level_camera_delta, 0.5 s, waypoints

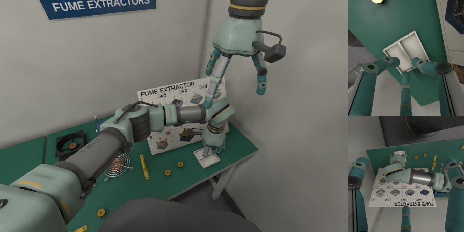R 125 216 325, 0 100 0, -99 0 17, 142, tips 0 -82 147, 71 41 147, -71 41 147. L 151 588 385, 0 100 0, -43 0 91, 26, tips 0 21 146, 18 -11 146, -18 -11 146. Base. Head 9 44. Camera 649, 0 70 72, 100 0 0

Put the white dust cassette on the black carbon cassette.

R500500500500500500500 L499542500500500500501t500500500i501500501m499500501 B500500500
